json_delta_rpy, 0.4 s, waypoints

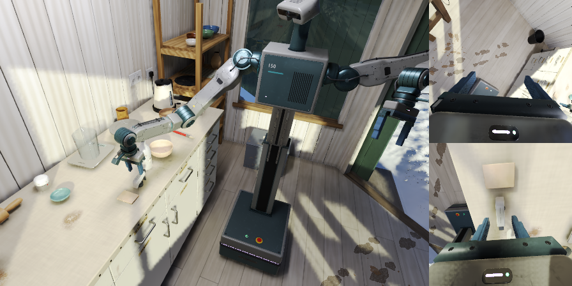R 593 -580 111, -15 -1 -99, 3 -100 0, 49. L 438 382 467, 43 -8 -90, 48 -82 30, 110. Camera 1334 56 919, -78 -26 -57, -35 93 5

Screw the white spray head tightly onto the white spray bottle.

{"right": {"position": {"x": -7.2, "y": 0.4, "z": -48.4}, "rotation": {"roll": -0.1, "pitch": 6.7, "yaw": -1.1}, "grip": 0.38}, "left": {"position": {"x": 0.0, "y": -0.1, "z": 0.0}, "rotation": {"roll": 0.0, "pitch": -0.1, "yaw": 0.0}}}
